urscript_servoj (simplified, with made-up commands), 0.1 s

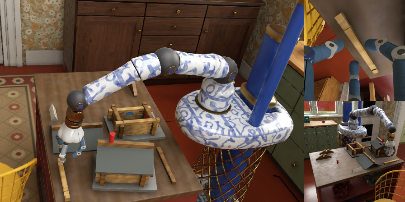R joints -17 67 -17 55 17 53 -117, 697 97 90, 11 -2 -99, -48 87 -7, 38, tips 0 -27 146, 24 14 147, -23 14 146. Torso joints 544. Base. Camera 878 1086 1077, -36 -74 -57, -93 32 17
servoj([-0.2963, 1.1703, -0.2917, 0.9686, 0.2899, 0.9271, -2.0472])
rq_move(186)
set_thumb([0.000, -0.027, 0.146])
set_index([0.024, 0.014, 0.147])
set_middle([-0.023, 0.014, 0.146])
set_torso([0.544])
set_base([0.000, 0.000, 0.0000])

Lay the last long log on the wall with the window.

servoj([-0.2927, 1.2829, -0.2755, 0.8206, 0.2869, 0.9378, -2.0311])
set_middle([-0.024, 0.014, 0.146])
